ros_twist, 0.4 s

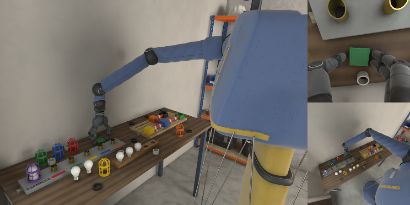R 868 -210 22, 1 0 -100, 61 79 0, 73, tips 0 -49 176, 15 47 178, -15 47 178. Base. Camera 239 964 744, 21 -92 -32, -97 -23 5

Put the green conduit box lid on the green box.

twist: {linear: {x: 0.001, y: 0.000, z: 0.005}, angular: {x: 0.00, y: 0.00, z: 0.00}}
gripper: {position: 0.040}
thumb: {thumb_x: 0.000, thumb_y: 0.037, thumb_z: -0.002}
index: {index_x: 0.000, index_y: -0.031, index_z: 0.000}
middle: {middle_x: 0.000, middle_y: -0.032, middle_z: -0.001}
cmd_vel: {linear: {x: 0.000, y: 0.000}, angular: {z: 0.000}}
